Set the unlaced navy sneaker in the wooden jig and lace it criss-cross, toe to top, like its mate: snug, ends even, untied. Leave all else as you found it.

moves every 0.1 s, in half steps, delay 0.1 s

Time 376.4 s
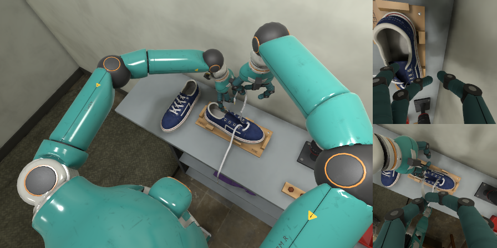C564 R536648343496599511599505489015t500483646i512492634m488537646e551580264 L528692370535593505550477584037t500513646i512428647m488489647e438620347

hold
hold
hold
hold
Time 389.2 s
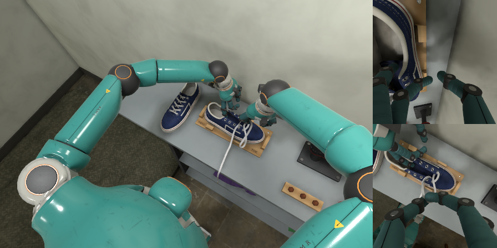C564 R543678332494599516600506498015t500483646i512492634m488537646e564589258 L532703367536593505550476583038t500513646i512426646m488489647e443627345

R504504488502496499500 Li500501500
R509506480502494499500 Li500503501
R513508475502492496500e510490482 Li500505502
R515512476502488496500e510492482 Li500503502
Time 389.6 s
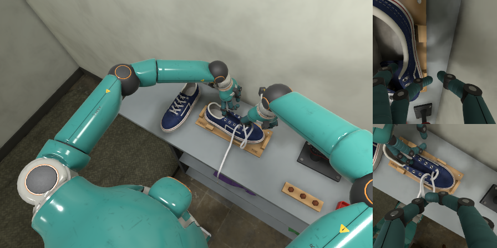C564 R544679329495598517600505502015t500483646i512492634m488537646e566589256 L532703367536593505550476583038t500513646i512426646m488489647e443627345

R519516481502484496500 Li500503502
R523518483502482496500 Li500503502
R524520485504482495500 Li500503502
R523520488504482495500
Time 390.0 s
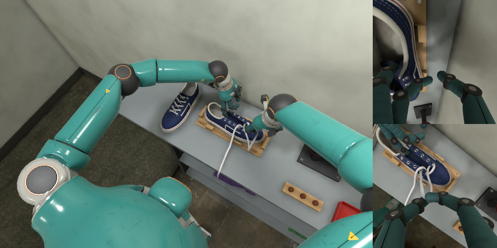C564 R549683324496598519599501515015t500483646i512492634m488537646e570589251 L532703367536593505550476583037t500513646i512427647m488489647e443627345

R521522489503484498500 Li500504501
R520524490506490501500 Li500500499
R514524489508494505500 Li500497498
R511520491508498505500 Li500497498
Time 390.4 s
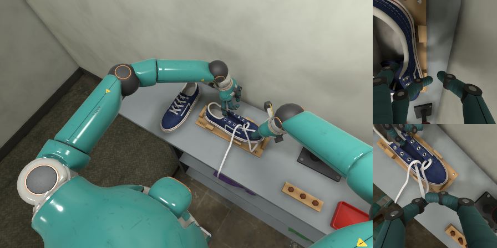C564 R553688322494597522597500524015t500483646i512492634m488537646e574593247 L532703367536593505551477583037t500513646i512427646m488489647e443627345

R507514493505500504500
R502508496 Li500500499
R499502498501500502500 Li500502501
R500500500 Li500504502
